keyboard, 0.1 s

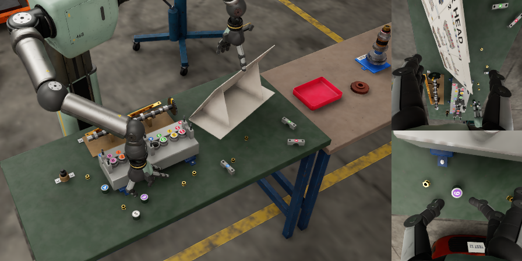R -203 1366 1025, 1 100 1, 75 -1 67, 48, tips 0 -34 145, 23 102 129, 0 32 146, -23 103 129. L 153 1117 1507, 0 100 -1, 53 -1 -85, 126, tips 0 76 145, 23 -74 147, 0 -74 147, -23 -74 147. Base. Camera 1438, 0 72 70, 100 0 0

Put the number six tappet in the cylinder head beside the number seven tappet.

R> f3 s1 x1
